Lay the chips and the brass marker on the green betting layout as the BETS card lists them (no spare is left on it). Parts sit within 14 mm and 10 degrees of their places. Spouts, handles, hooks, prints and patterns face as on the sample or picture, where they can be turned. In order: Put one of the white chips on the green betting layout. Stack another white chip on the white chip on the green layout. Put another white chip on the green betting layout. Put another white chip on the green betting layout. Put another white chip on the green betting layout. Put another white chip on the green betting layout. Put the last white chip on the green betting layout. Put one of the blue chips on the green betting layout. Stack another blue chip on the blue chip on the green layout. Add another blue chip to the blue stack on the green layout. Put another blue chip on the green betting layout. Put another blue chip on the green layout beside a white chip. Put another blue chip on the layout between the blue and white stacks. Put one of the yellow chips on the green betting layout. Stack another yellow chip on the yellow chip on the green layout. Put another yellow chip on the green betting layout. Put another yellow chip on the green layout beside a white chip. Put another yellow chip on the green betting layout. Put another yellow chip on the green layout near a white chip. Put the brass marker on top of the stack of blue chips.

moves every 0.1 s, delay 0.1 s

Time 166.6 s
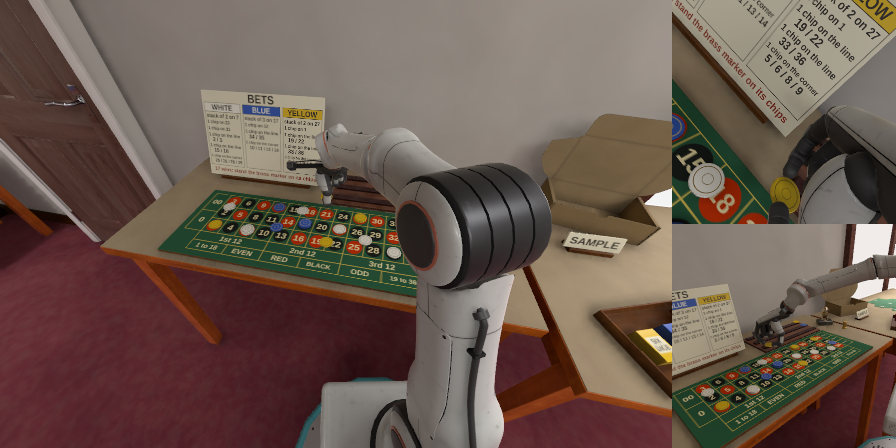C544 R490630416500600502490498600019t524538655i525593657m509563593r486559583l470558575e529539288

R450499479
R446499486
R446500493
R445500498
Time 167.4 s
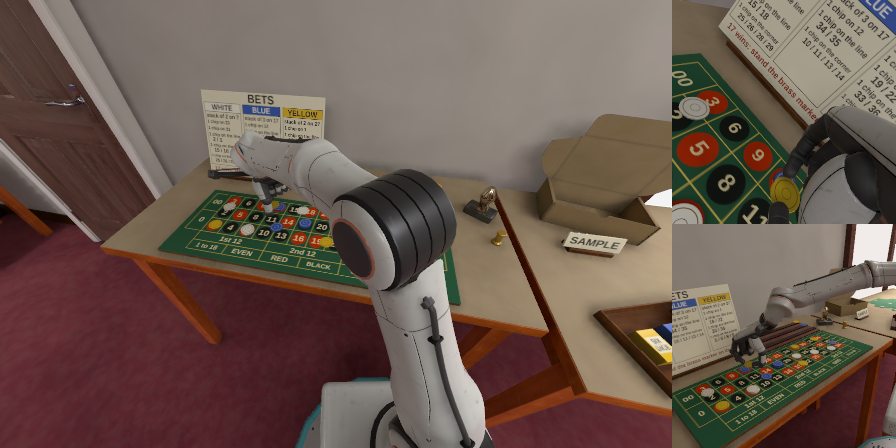C544 R445631408501600500490500600019t524538655i525593657m509563593r486559583l470558575e512545294

R466510509
R475513508
R485514506
R493511502
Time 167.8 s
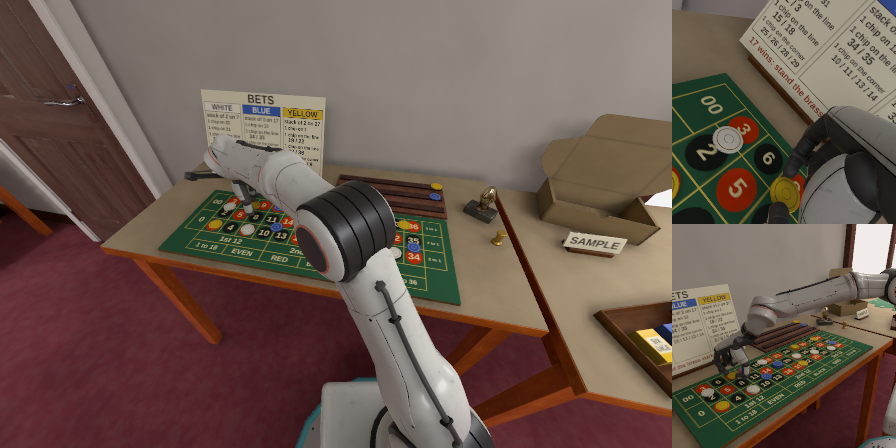C544 R429636413502600499490501600019t524538655i525593657m509563593r486559583l470558575e502554301

R498508500
hold
R502502499500500501500
hold
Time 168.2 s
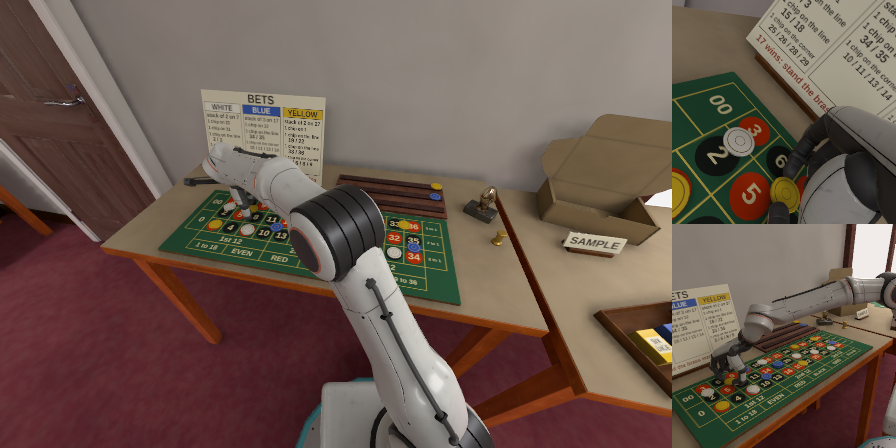C544 R427640413501600500490500600019t524538655i525593657m509563593r486559583l470558575e500556303

hold
hold
hold
Rt500503500i500497499
R500499500t500501500i500499500
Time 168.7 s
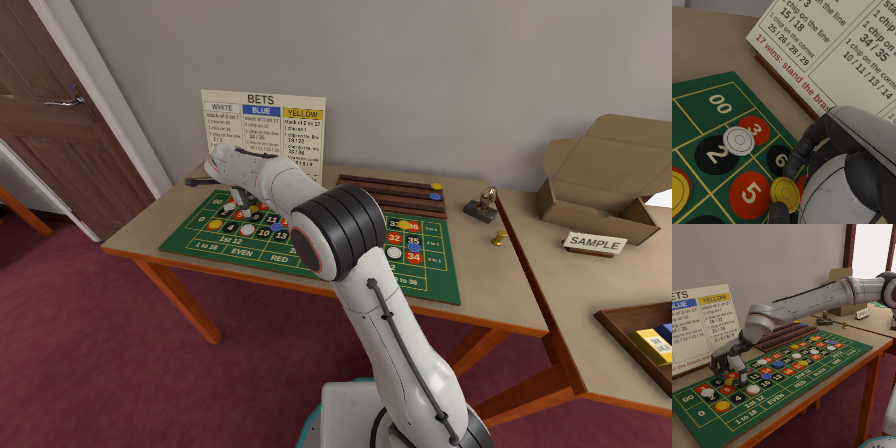C544 R427641413500600500490500600019t524538655i525593657m509563593r486559583l470558575e501555303

Rt500499500i500501500
R501498499t500498500i500502500
R502493498t500497500i500503500
R502487498500501500500t500498500i500504500m500499503r500499502l500499502
